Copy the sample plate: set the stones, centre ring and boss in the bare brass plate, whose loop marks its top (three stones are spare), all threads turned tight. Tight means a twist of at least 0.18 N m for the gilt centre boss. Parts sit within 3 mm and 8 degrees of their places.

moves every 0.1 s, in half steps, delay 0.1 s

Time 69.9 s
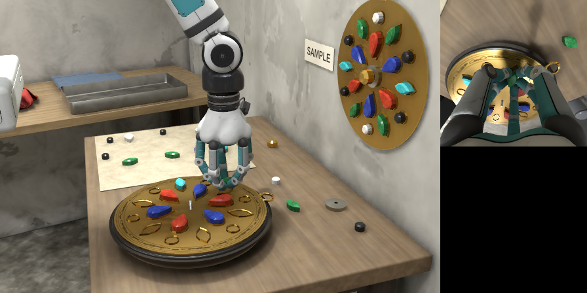C522 R499601449500600501518501402018t500481647i518495647m508511646r490516646l482494647e439456447

Ri492499497m497495497r502493497l508504496
R498498500
hold
hold
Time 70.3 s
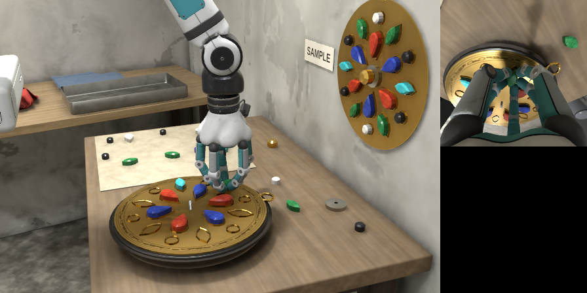C522 R499602449500600500518500402018t500481647i518495647m508511646r490516647l482494647e439457447

hold
hold
R498498500
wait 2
R498500500500496502500
R498502500500492504500
R498504500500494504500
R500504498t500504498i494499497m498497498r501495498l506503497
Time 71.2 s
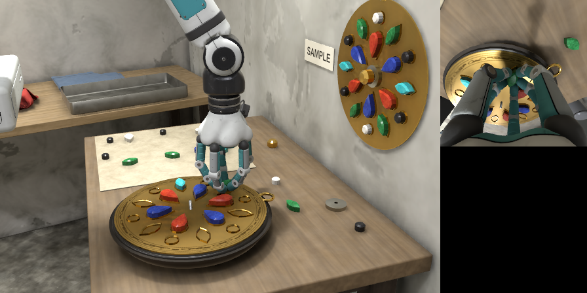C522 R499602449499600500520500402018t500481647i518495647m508511646r490516647l482494647e440457447

R498504498t500501499i498500499m499499499r500498499l502501499
Rt500499500i501500500m500501500r500501500l499500500
hold
Ri501500501m501501500r499501500
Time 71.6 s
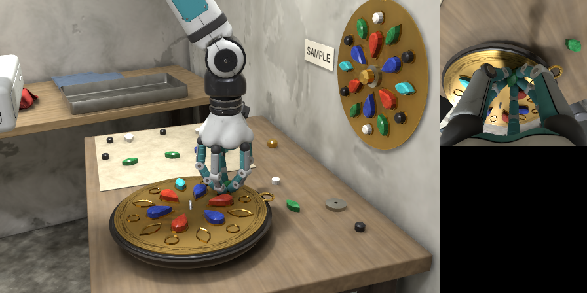C522 R499603449498600500522501402019t500480647i518494646m508511646r489516647l481494647e441458447

Rt500499500i502499501m501501500l499500500
Rt500497500i505499501m502502500r498502500l497499500
Rt500493499i509497500m505507500r495505499l494498499
Ri510497501m506508500r496504500l495498499
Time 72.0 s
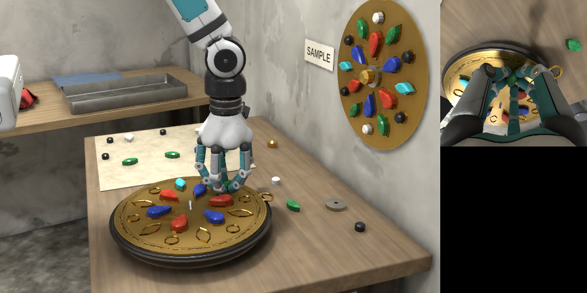C522 R499603449498600500522501402022t500479647i519494646m509513646r488518647l479493648e441458447

Rt500497500i510496502r498502500l498499500
R500498500i502499500
R498488500t500501500i498500500
R498476502
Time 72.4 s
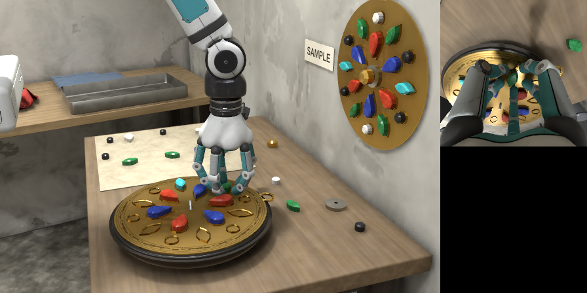C522 R499603449498600500522501402036t500473647i528491647m514520646r485522647l475492647e441458447

R498466518500496500500
R497462542500492500500
R500466574500488498500i499500500
R500478602500484500500
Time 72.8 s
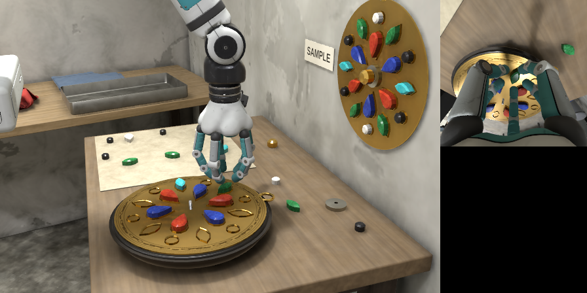C522 R499597454498600500525500403036t500474646i526492647m515521646r485521646l475492647e437454450

R499488614502482500500
R499496616502482500500
R499502614502482498500
R499508614502482498500
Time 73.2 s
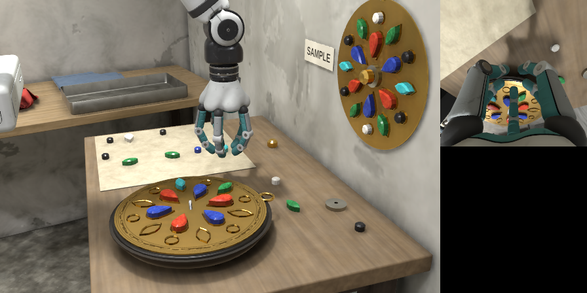C522 R499594478499600500538500407036t500474646i525492647m515521646r485521646l475492647e435454461

R499512614500482500500
R499516614500482500500
R498524608502482498500
R498532600502484498500
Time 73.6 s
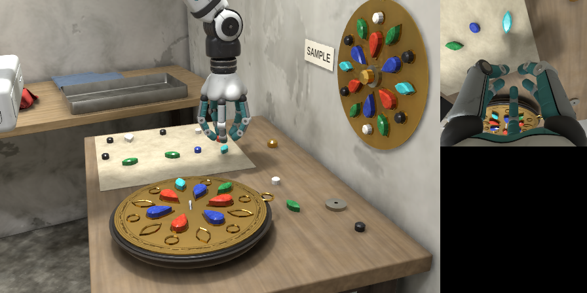C522 R499597504499600499550500414036t500474646i525492647m515521646r485521646l475492647e436460474

R500536578502486498500
R501538554502486500500
R499530528502490500500
R498520508502494498500
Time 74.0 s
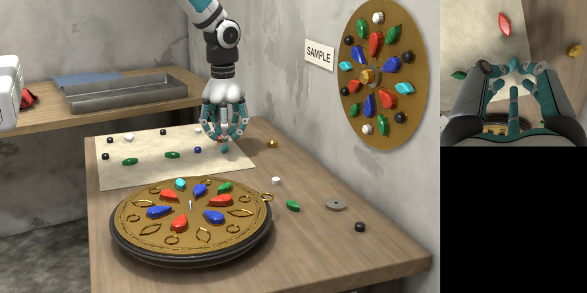C522 R499605523500600499560499420036t500474646i525492647m515521646r485521646l475492647e439469485

R498510500
R500502498
hold
hold
